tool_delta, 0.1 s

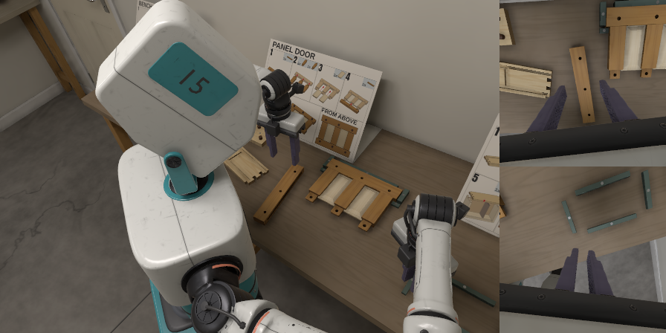R 226 857 400, 0 100 0, 39 0 -92, 18. L -29 855 814, 0 100 0, 82 0 -57, 64. Base. Camera 994, -11 73 67, 99 15 0

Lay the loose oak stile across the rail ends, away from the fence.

R500500500500500500500 L500499518 B500500500
